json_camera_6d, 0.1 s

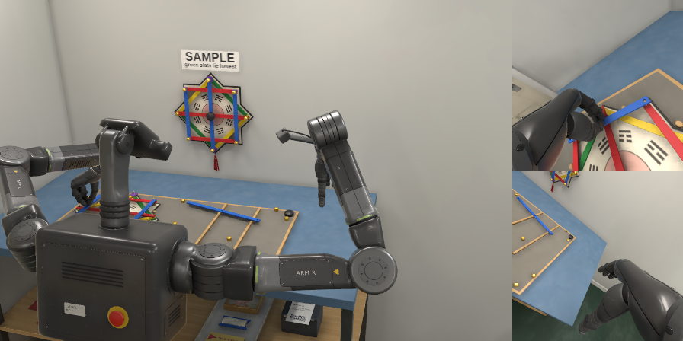R 170 52 1333, 2 92 39, 28 -38 88, 96, tips 15 -12 123, 21 106 124, 4 106 125, -13 107 122, -28 104 102. L -560 103 1826, -3 90 44, 98 11 -17, 0, tips 15 -42 123, 23 -55 124, 7 -58 125, -10 -43 56, -22 -42 51. Base. Camera 853, -3 -92 -39
{"right": {"position": [0.170, 0.052, 1.333], "rotation": [-0.960, -0.088, 0.266, 0.279, -0.382, 0.881], "gripper": 0.096, "thumb": [0.015, -0.012, 0.123], "index": [0.021, 0.106, 0.124], "middle": [0.004, 0.106, 0.125], "ring": [-0.013, 0.107, 0.122], "little": [-0.028, 0.104, 0.102]}, "left": {"position": [-0.560, 0.103, 1.826], "rotation": [0.204, -0.427, 0.881, 0.979, 0.112, -0.172], "gripper": 0.000, "thumb": [0.015, -0.042, 0.123], "index": [0.023, -0.055, 0.124], "middle": [0.007, -0.058, 0.125], "ring": [-0.010, -0.043, 0.056], "little": [-0.022, -0.042, 0.051]}, "base": [0.000, 0.000, 0.000]}

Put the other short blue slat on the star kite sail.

{"right": {"position": [0.171, 0.052, 1.333], "rotation": [-0.960, -0.088, 0.266, 0.279, -0.383, 0.881], "gripper": 0.096, "thumb": [0.015, -0.012, 0.123], "index": [0.021, 0.106, 0.124], "middle": [0.004, 0.106, 0.125], "ring": [-0.013, 0.107, 0.122], "little": [-0.028, 0.104, 0.102]}, "left": {"position": [-0.559, 0.110, 1.828], "rotation": [0.204, -0.428, 0.881, 0.979, 0.112, -0.172], "gripper": 0.000, "thumb": [0.016, -0.047, 0.121], "index": [0.023, -0.055, 0.124], "middle": [0.006, -0.054, 0.123], "ring": [-0.011, -0.043, 0.056], "little": [-0.022, -0.042, 0.051]}, "base": [0.000, 0.000, 0.000]}
